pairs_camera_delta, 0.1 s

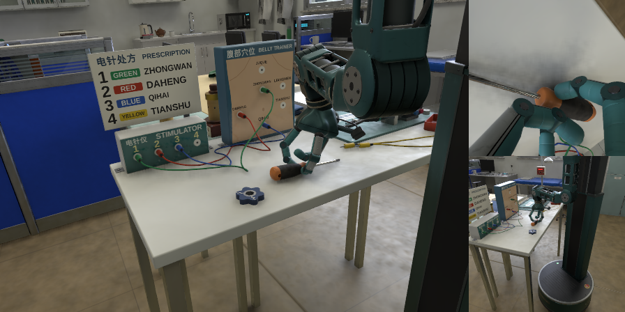R 157 35 771, -27 95 18, -82 -13 -55, 30, tips 0 30 104, 17 10 140, -18 10 141. Base. Camera 348, -7 -92 -39

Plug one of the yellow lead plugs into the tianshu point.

position x=-5 y=-3 z=+4 rotation rx=-0.1 ry=-1.1 rz=-0.5 grip=-15 thumb thumb_x=+0 thumb_y=+0 thumb_z=+0 index index_x=-10 index_y=-5 index_z=-6 middle middle_x=+11 middle_y=-6 middle_z=-6 | base forward=+0 left=+0 turn_left=+0.0
